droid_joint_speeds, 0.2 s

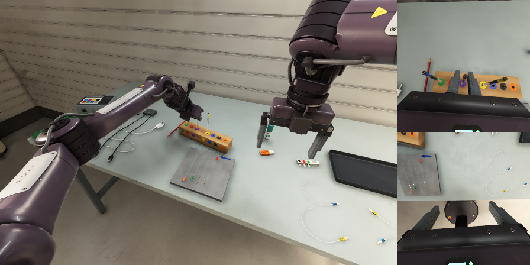R joints 140 13 -124 86 -75 49 155, 506 -79 1055, 0 0 -100, 0 -100 0, 110. L joints 81 35 -72 58 -55 -13 86, 774 237 911, 63 -18 -76, -28 -96 0, 17. Torso joints 630. Camera 139 27 1353, 75 24 -62, 30 -95 0

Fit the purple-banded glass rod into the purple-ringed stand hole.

[0.00, 0.00, 0.00, 0.01, 0.00, 0.00, 0.00, 0.00, -0.01, 0.01, 0.00, 0.03, 0.02, -0.01, 0.01, 0.82, 0.000]
